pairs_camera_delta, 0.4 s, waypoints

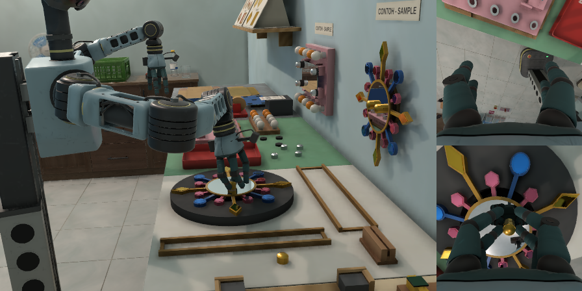R 51 96 1149, 25 95 20, -39 28 -88, 16, tips 19 -16 131, 19 16 131, -19 18 132, -19 -18 132. L -232 -219 1657, 4 96 29, 34 26 -91, 112, tips 19 66 131, 19 -66 131, -19 -66 131, -19 66 131. Base. Camera 488, -4 -96 -29

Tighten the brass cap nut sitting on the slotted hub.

R: position x=-13 y=+4 z=-9 rotation rx=+2.7 ry=+58.9 rz=+17.5 grip=+1 thumb thumb_x=+0 thumb_y=+0 thumb_z=+0 index index_x=+0 index_y=+0 index_z=+0 middle middle_x=+0 middle_y=-6 middle_z=-2 ring ring_x=+0 ring_y=+7 ring_z=-2 | L: position x=+0 y=+0 z=+0 rotation rx=+0.1 ry=+0.0 rz=+0.0
